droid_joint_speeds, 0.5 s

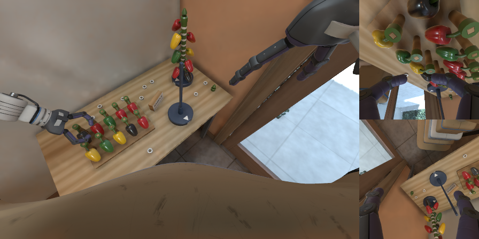R joints 143 33 -87 132 -83 44 100, 268 -200 1235, 15 0 -99, -3 100 0, 126, tips 0 -75 146, 0 74 147. L joints 71 76 -92 104 -56 16 -60, 306 358 922, 2 -49 -87, 100 4 0, 39, tips 0 28 130, 0 -28 131. Torso joints 587. Base. Camera 79 0 1436, 45 -3 -89, -6 -100 0

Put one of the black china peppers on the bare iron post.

[0.00, -0.02, 0.01, 0.00, 0.00, 0.00, 0.02, 0.00, 0.000, 0.000, 0.000, 0.000, 0.000, 0.000, 0.00, 0.01, 0.00, -0.01, 0.00, 0.01, -0.01, 0.69, 0.000, 0.000, 0.000, 0.000, 0.000, 0.000, 0.000, 0.004, -0.045, -0.414]
